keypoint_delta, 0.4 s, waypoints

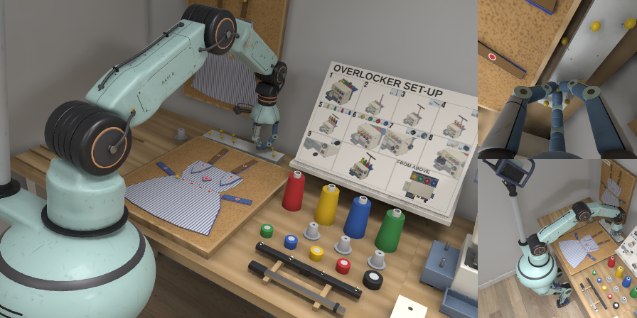R 132 639 1241, -1 100 -1, 52 1 85, 4, tips 0 -9 145, 9 6 146, -9 5 146. Base. Camera 668, 5 49 87, 100 -9 0

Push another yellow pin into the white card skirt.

R500484500502500504497500496t500509495i484493490m517494490 B500500500
